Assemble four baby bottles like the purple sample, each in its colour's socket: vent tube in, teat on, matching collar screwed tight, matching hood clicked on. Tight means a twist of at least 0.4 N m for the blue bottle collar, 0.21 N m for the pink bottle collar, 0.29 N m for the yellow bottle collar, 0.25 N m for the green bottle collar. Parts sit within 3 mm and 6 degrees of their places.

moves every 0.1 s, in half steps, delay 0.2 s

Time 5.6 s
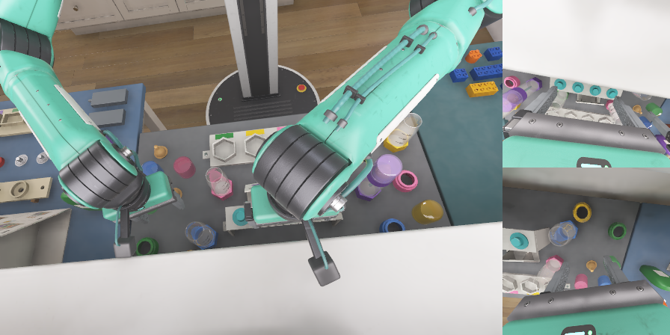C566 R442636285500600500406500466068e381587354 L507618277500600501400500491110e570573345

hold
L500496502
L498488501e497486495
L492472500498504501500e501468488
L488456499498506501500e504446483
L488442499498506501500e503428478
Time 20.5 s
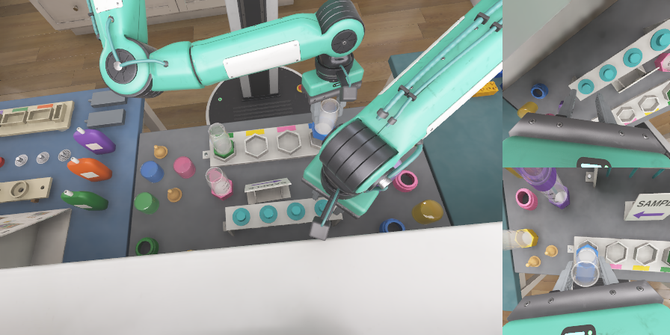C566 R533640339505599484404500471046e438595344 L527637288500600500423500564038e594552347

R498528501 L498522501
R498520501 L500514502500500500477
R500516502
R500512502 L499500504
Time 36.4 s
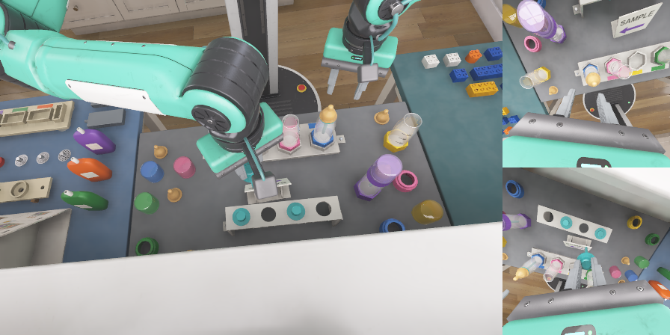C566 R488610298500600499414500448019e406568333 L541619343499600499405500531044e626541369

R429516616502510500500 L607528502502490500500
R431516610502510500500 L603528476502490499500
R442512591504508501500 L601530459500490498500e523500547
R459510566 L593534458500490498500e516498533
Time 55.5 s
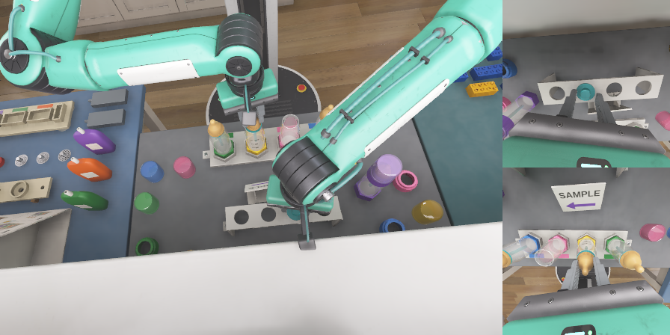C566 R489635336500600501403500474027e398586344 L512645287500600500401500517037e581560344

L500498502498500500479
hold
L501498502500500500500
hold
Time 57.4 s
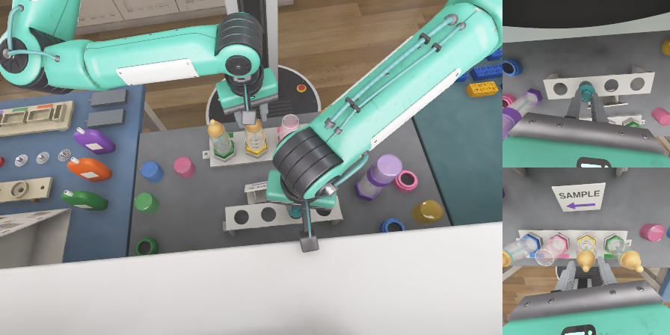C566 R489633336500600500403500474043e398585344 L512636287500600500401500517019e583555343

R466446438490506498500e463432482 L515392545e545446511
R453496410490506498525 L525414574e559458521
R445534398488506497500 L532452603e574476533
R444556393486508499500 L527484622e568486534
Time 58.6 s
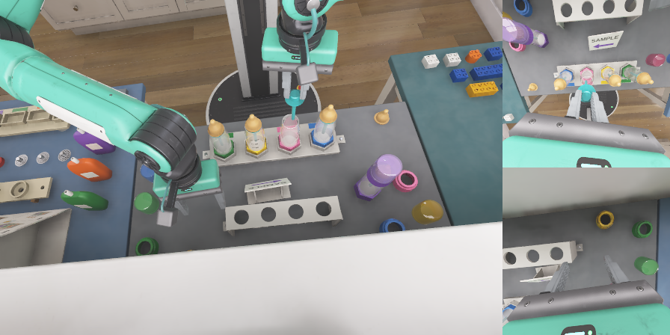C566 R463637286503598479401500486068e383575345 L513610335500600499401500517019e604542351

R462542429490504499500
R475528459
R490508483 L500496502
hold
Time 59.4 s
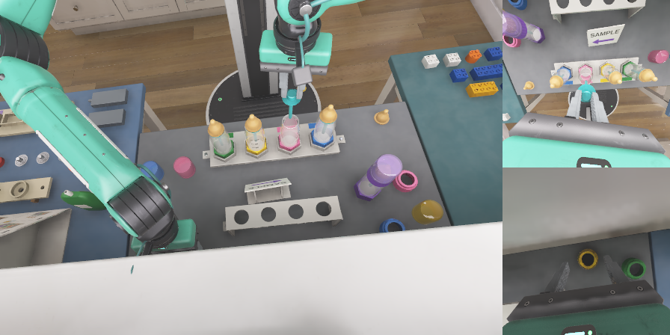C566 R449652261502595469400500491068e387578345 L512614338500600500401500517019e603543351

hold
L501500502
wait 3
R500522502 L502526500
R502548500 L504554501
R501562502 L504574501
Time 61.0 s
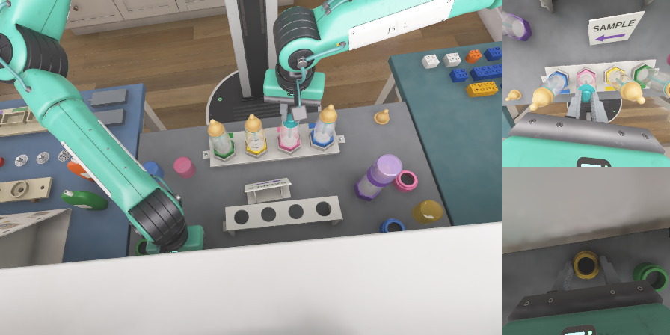C566 R449667261502595469400500491052e392584346 L512636338500600500401500517019e601555351

R500498502500500500504
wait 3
R500498502
hold
hold
R500478502500498500500 L501502502500500500517
R502454507500496500500
R514424526500488500500 L501500502
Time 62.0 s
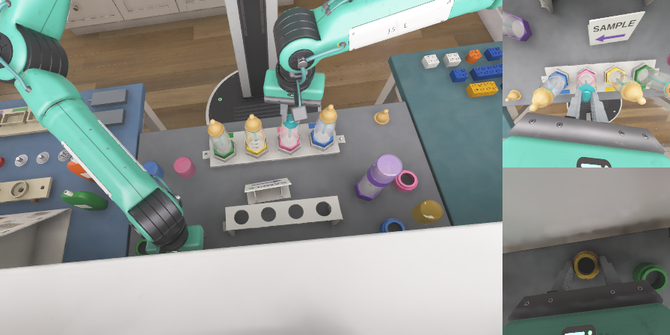C566 R449667261503595469400500491052e392584346 L512636338500600500402500517019e601555351

R529408551500478500500 L501494502
R538406571500472500500 L501476502
R544412585500468500500 L504454507
R548420595502466500500 L520432526
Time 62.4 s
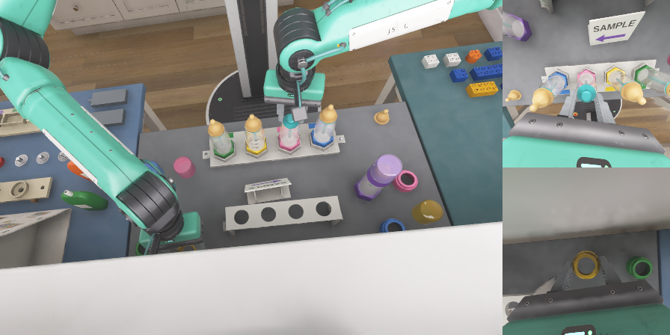C566 R452653266505595469402500482052e384579346 L512636338500600500402500517036e601555351

R552424598502466500500 L539426549500500500508
R555426601502464500500 L562460573e564474541
R553426600500462500500e490482499 L578504590e575494556
R554428598502462500500 L589536588e581512570
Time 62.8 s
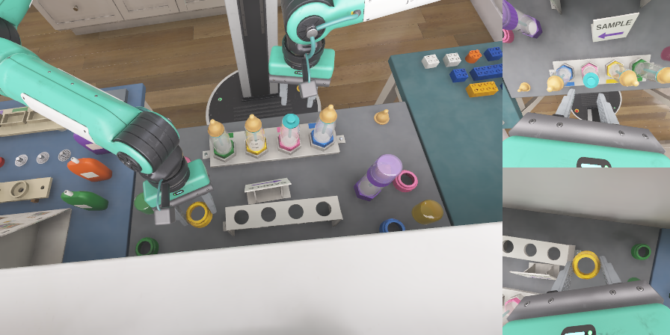C566 R462636285512595471409500460052e377572348 L516623343500600500402500517044e607549354

R553430600502462500500 L594548575e584522583
R554428598500462500500 L604554553e585514596
R553430600500464500500 L612554530e583502603
R554446604502464500500 L617552503e571494603
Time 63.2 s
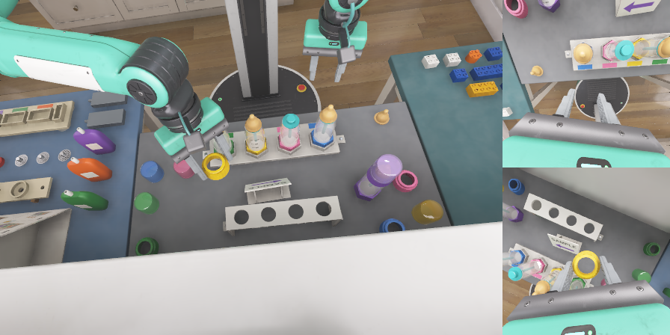C566 R473620306519595476423499436052e375567347 L535628360499600500402499517044e625550368

R554474606502466500500 L618550482e558490595
R544528585502468499500 L615554471e542492579
R532578562502470499500 L605558469e528496559
R516588535500478498500 L576558476
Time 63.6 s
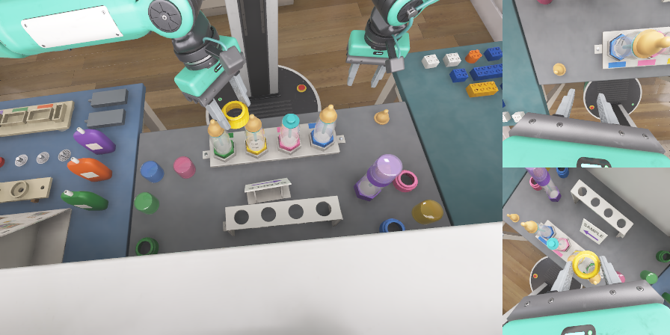C566 R485610327525595481442499419052e380565343 L559640362499600500401499517044e641549390

R504568516498486500500 L545548485499500498500
R499536506500492500500 L518528494
R497512503
R498500501
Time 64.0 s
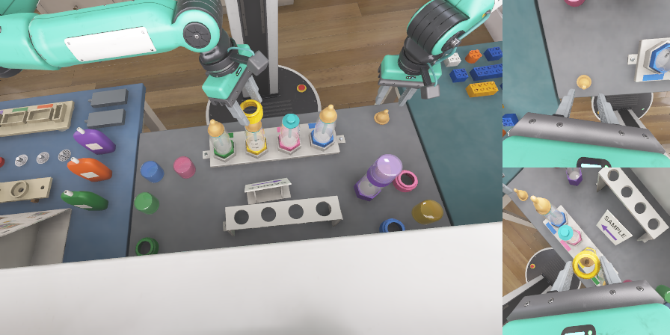C566 R490625335528595486456500410052e382573345 L576652356499600500402499517044e645550399

hold
L500498502
hold
hold
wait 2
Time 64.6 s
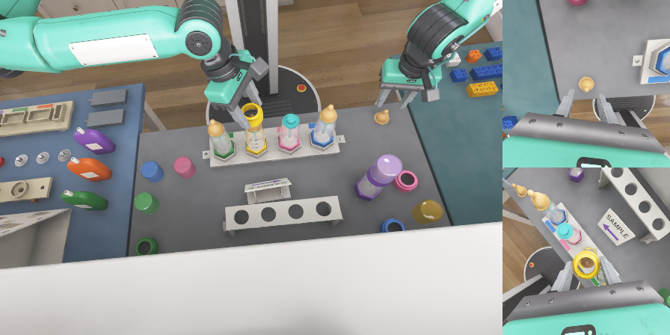C566 R490627335528595487458500409052e382574345 L577653356500600500401500517044e645550399

hold
hold
L498498501
L496496501
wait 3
R500516500 L500524502500500500497
R502534499 L500550502
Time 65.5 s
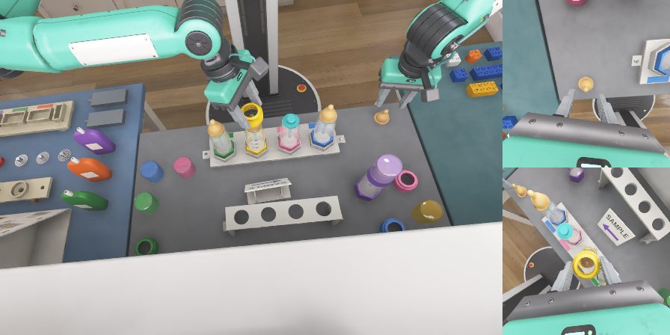C566 R490627335528595487458500409052e382574345 L577653356500600500401500517044e645550399

R502542499 L498562501
R500538500 L498556500500500500497
R500528502 L498538501
R497516503 L500518502498500500497
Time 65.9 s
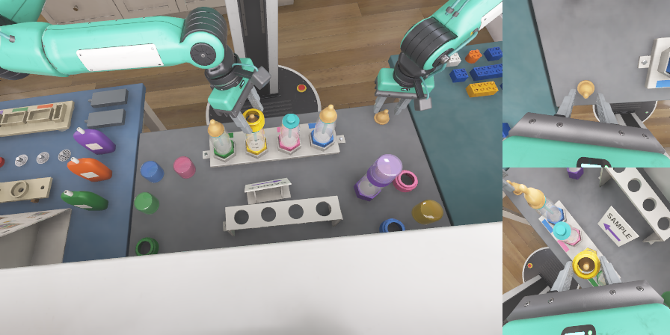C566 R490632335528595487458500409052e383576346 L577660356500600500401500517041e643554396

R497510503
L500500502500500500497
hold
L498498500500500500497
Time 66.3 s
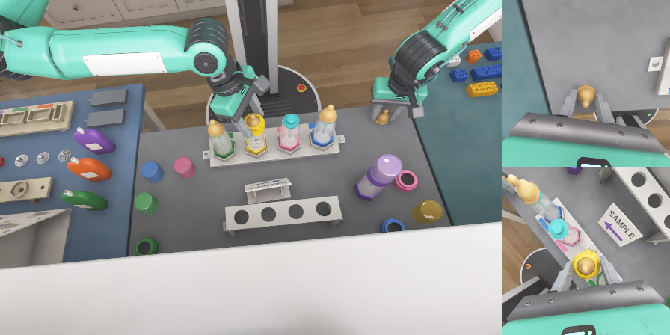C566 R490637335528595487458500409052e383578347 L577667356500600500401500517035e642557395

L498498500
hold
R500504502500500500516
R500500502 L500498502
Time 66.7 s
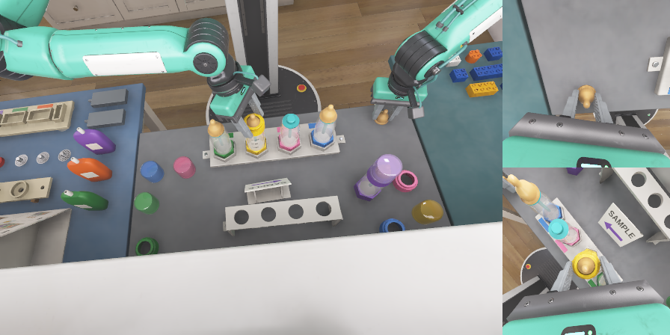C566 R490637335528595487458500409052e383578347 L577667356500600500401500517030e642557395

R500494502 L500498502500500500497
L500498502500500500496
R498496501500500502500
R498498501502496507500
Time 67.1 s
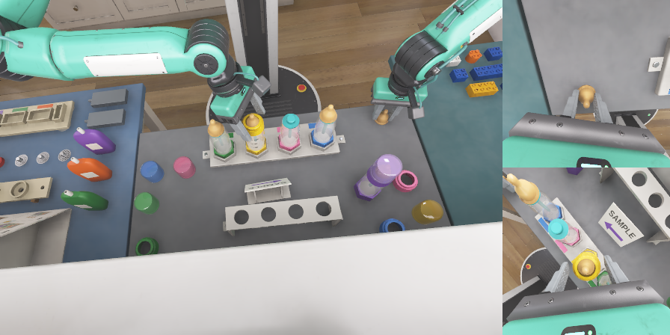C566 R490637335528595487458500409068e383578347 L577668356500600500401500517029e642557395

R499500504507488514500
R499500504510480527500
R497500503512474536500
R499500504510476533500
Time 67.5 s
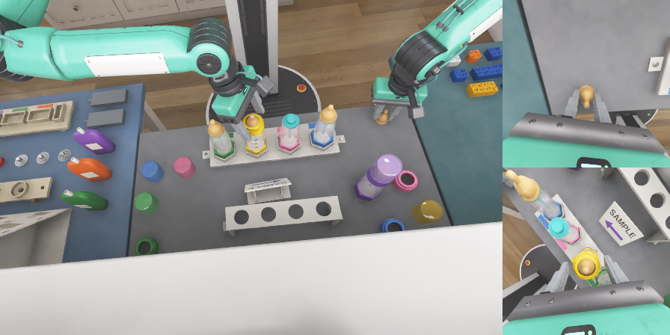C566 R490637335525596489460500408068e385577345 L577667356500600500401500517027e642557395

R497500503506482526500
R498498501503490513500
R498498501501496504477
hold
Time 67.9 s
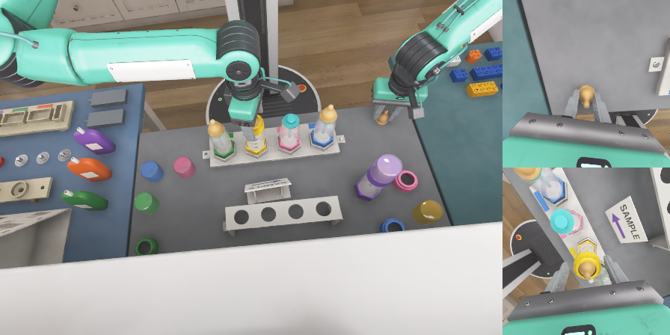C566 R490637335502600499477500403068e397572337 L577668356500600500401500517026e642557395

hold
hold
hold
hold
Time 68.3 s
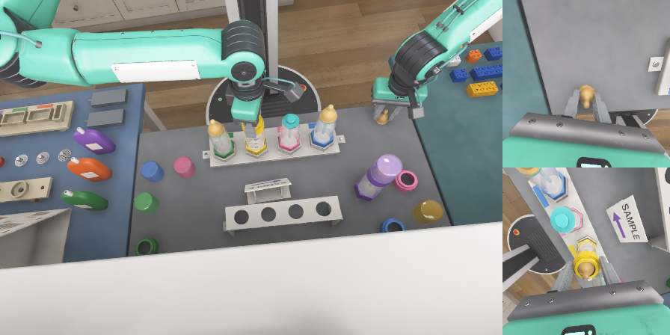C566 R490637335500600500479500402051e399572337 L577668356500600500401500517026e642557395

R498500501500534500500
R498500501500568500500
R499502504500592498500
R499502504500604498500e497542520
R499502504502612499500
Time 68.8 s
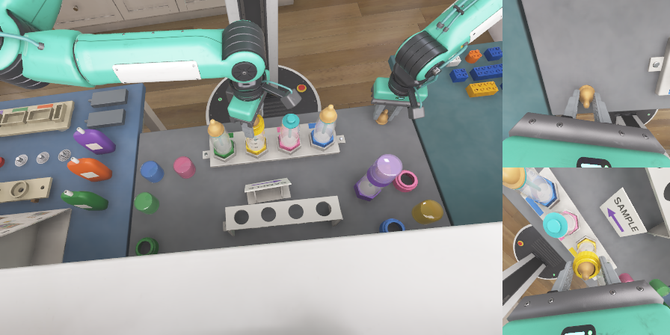C566 R490637335499600499456499410051e399574338 L577668356500600500401500517026e642557395

R499502504502614499500
R501502504502612499500
R501502504500612498500
R501502504500614498500e503548528
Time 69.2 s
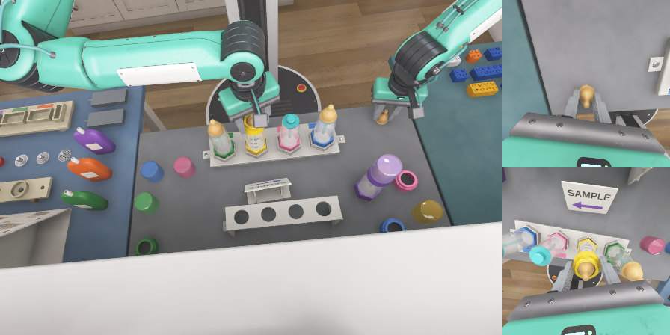C566 R490637335499600499405499469051e398581341 L577668356500600500401500517026e642557395

R501502504501614496500
R501502504500612498500
R500502502500612498500
R500502502500614498500
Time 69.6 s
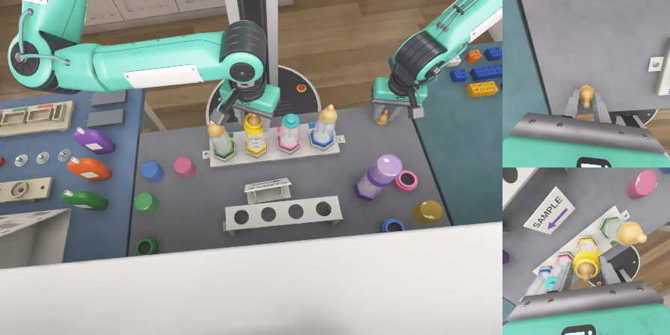C566 R490637335499600500413499549051e399590346 L577668356500600500401500517026e642557395

R499502504500614500500e506524516
R499502504500612500500e503506503
R499502504502612499500e501506502 Le498496493
R499502504504612499500e500502502
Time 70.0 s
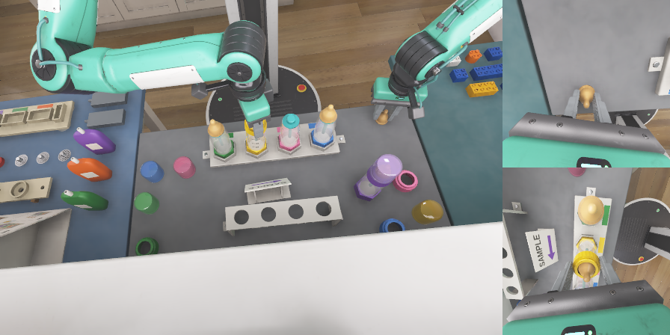C566 R490637335500600499478501597051e400597351 L577668356500600500401500517026e642557395

R500502506505612497500e501504502
R500502506503614497500e501504502
R502502507503614497500e500502502
R503502505503612497500e500506506
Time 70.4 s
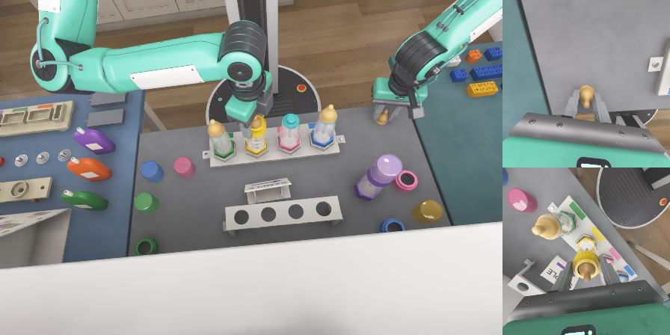C566 R490637335499600499556502583051e401597351 L577668356500600500401500517026e641557394

R503502505503612495500e499504504
R503502505501612494500e499506506
R503500503501614496500e499504504
R503500503499614496500e499502504
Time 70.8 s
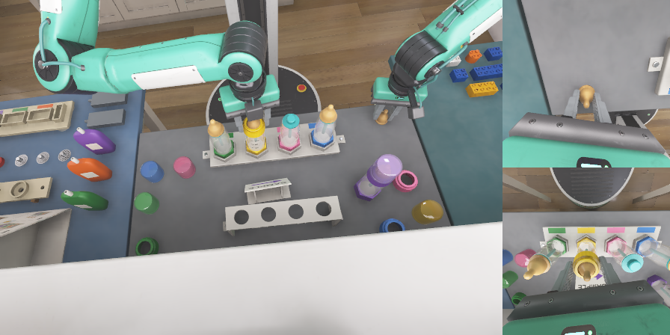C566 R489638335498600500599502514051e401598351 L577668356500600500401500517026e641557394

R502500500499612496500e498500501
R502500500499612496500e496498499
R500500500499608498500
R500500500500584498500
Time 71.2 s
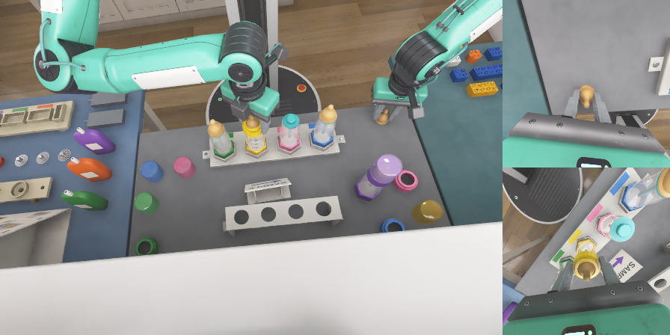C566 R490638336499600500577501436051e401598352 L577668356500600500401500517026e641557394

R500500502500556498514
R500498502500528500500
R500496502500504500500
R498496501498468500500
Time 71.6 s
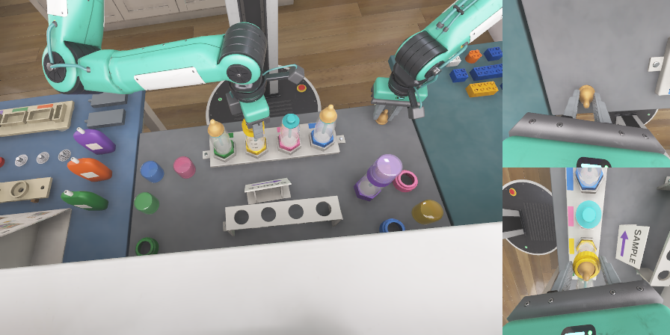C566 R490638335500600500525500403061e402602354 L577668356500600500401500517026e641557394

R498498501498436500500
R498498501500410500500
R498498501500394500500
R498498501500388498500
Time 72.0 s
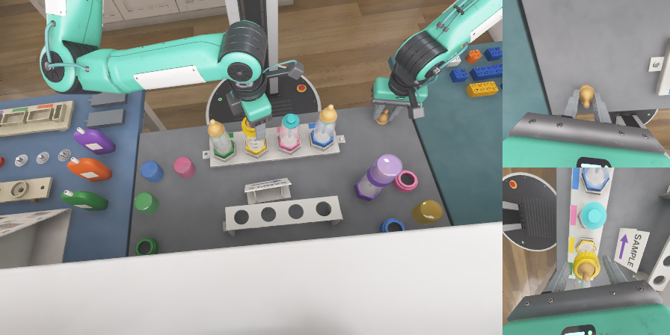C566 R490638335500600499543500410065e401599352 L577668356500600500401500517026e641557394

R498498501500388500500
R498498501500388500500
R498498501500386500500
R498498501500386500500
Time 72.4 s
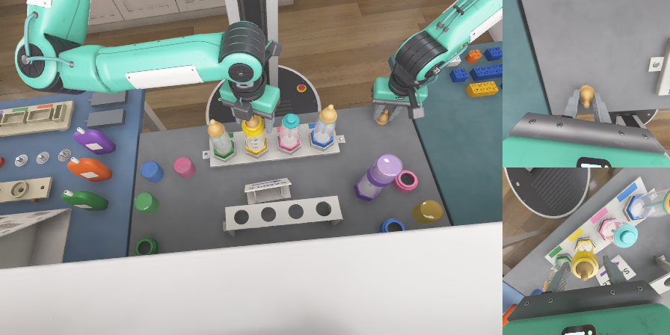C566 R490638335500600500595500469065e399591347 L577668356500600500401500517026e641557394

R498498501500388500500
R498498501500388498500
R498498501500388498500e499458479
R497498503500386500500
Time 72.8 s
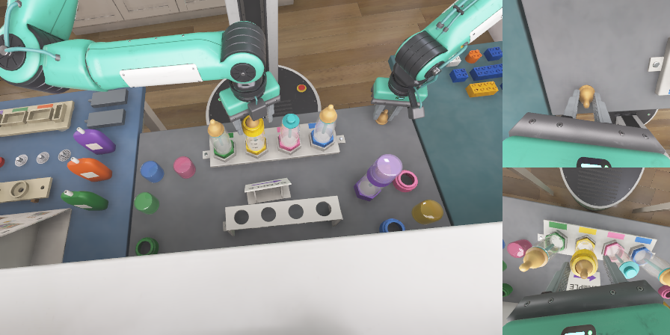C566 R490638335499600500587500550065e398582342 L577668356500600500401500517026e641557394

R500498502500386500500
R500500502500388500500
R498500501500388500500
R498498501500388500500
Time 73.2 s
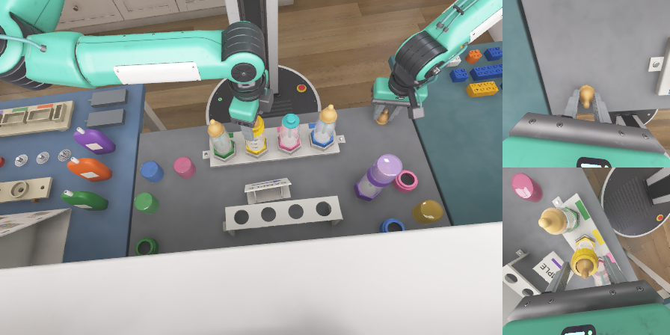C566 R490638335500600500521500598065e399574338 L577668356500600500401500517026e642557394

R498498501500388500500
R498498501500386500500
R498498501500392500500
R498498501500418500500
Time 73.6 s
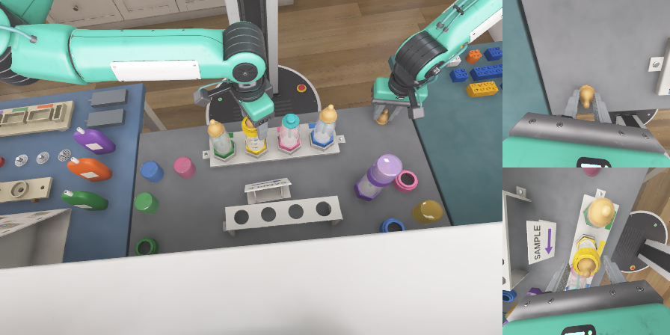C566 R490638335500600500442500581065e400567335 L577668356500600500401500517026e642557394

R498498501502446500478
R498498501502472500500
hold
hold
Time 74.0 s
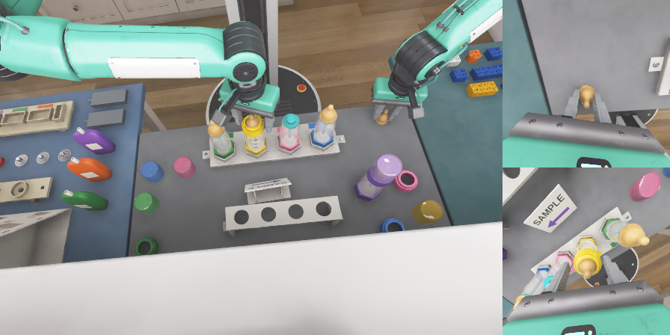C566 R490638335499600500405499532059e400562333 L577668356500600500401500517026e642557394

hold
hold
R498500501498534500500
R498502501498570500500
R500502502499596498500
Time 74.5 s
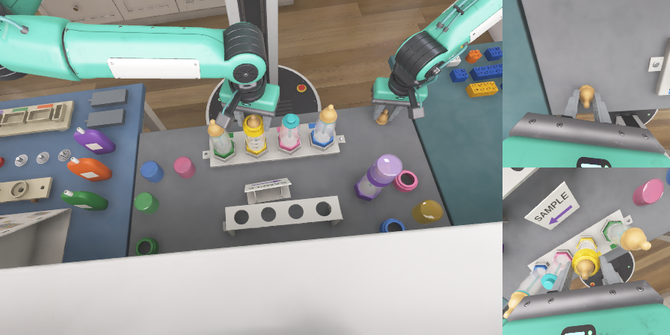C566 R490638335499600500404499528051e401562333 L577668356500600500401500517026e642557394

R500500502500608498500e495528511
R500500502500616500500
R499500504500618500500
R499500504500618498500
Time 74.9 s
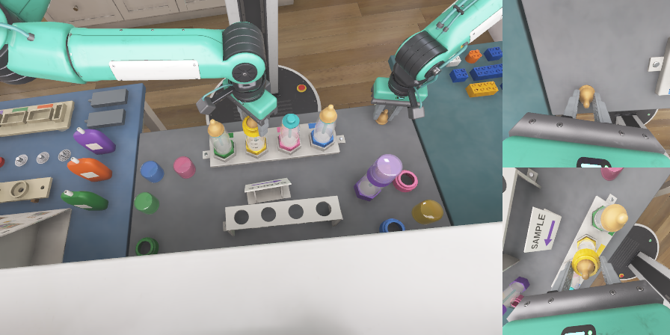C566 R490638335500600500440500580051e399567335 L577668356500600500401500517026e642557394

R499500504502616499500
R501500504502616499500
R500500506502618499500
R500500506501618496500
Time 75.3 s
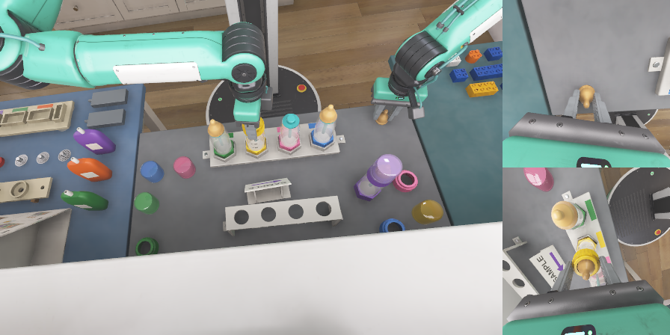C566 R490638335499600499523501597051e399574338 L577668356500600500401500517026e641557394

R502500507501618496500
R502500507503616497500
R505500505503616495500e501538521
R505500505501618494500
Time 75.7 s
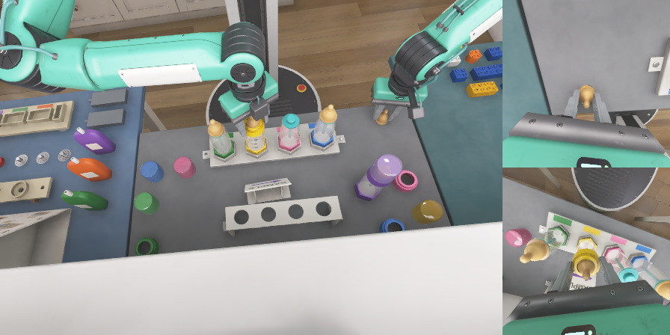C566 R489638335498600499589502545051e398583342 L577668356500600500401500517026e641557394

R505500505500618494500
R505500503500618494500
R504500501499612496500
R504500501499588496500
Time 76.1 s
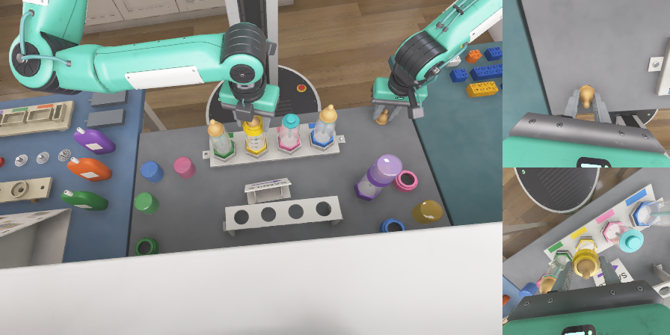C566 R489638335498600500592502461051e399591347 L577668356500600500401500517026e641557394

R504500501499560498500
R502500499499534498500
hold
hold
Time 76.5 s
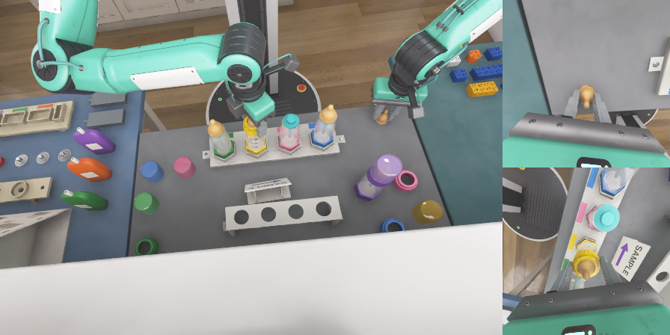C566 R490638336500600500556501417052e400598351 L577668356500600500401500517026e641557394

R500500500498506500513 L498478501
L491454504
R500498500 L466428512
R500492502 L437416521
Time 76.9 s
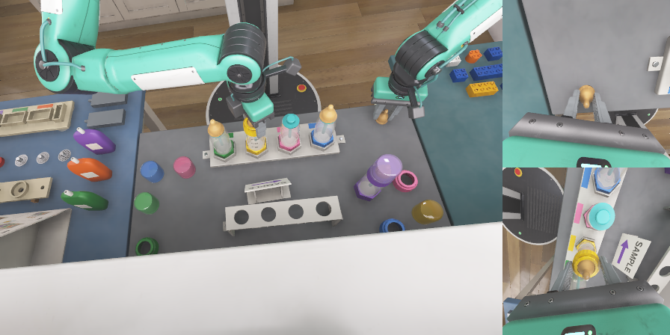C566 R490638336500600500549500413051e401598352 L577667356500600500401500517026e642556395

R497474503 L410420529e483488461
R496452501500498500500 L395434533e468500438
R494416499500484498500e494440457 L388442527e454508422
R484394496500464498500e475392436 L384444518e440512411
